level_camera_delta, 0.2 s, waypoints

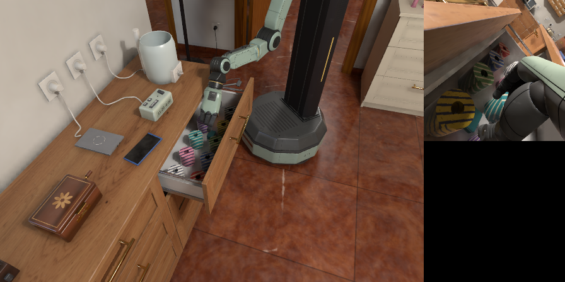R -54 897 921, -19 98 -6, -22 -10 -97, 34, tips 20 19 149, 19 93 150, 8 52 90, -14 49 80. Camera 981, -4 74 67, 100 6 0

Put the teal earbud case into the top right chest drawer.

R500460499501500501499t500500500i500501500m500500500r500500501
